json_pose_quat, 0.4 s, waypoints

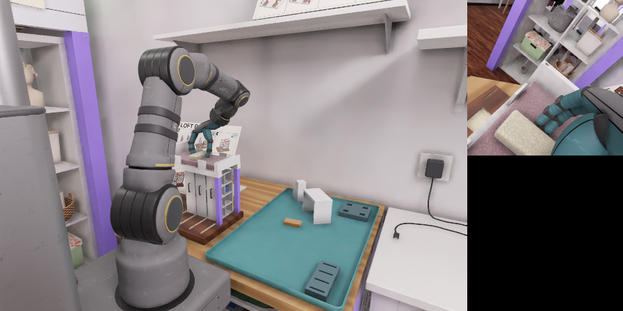R 417 179 218, -17 2 -99, 0 100 2, 43, tips 12 12 104, 20 67 106, 5 67 105. Base. Camera -244 -393 438, 80 54 -26, 56 -83 -2
{"arm": {"position": [0.417, 0.179, 0.218], "rotation": [0.086, -0.001, -0.996, -0.009], "gripper": 0.043, "thumb": [0.012, 0.012, 0.104], "index": [0.020, 0.067, 0.106], "middle": [0.005, 0.067, 0.105]}, "base": [0.000, 0.000, 0.000]}

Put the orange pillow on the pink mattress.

{"arm": {"position": [0.424, 0.160, 0.252], "rotation": [0.085, -0.002, -0.996, -0.010], "gripper": 0.063, "thumb": [0.013, 0.002, 0.104], "index": [0.020, 0.077, 0.105], "middle": [0.005, 0.077, 0.105]}}
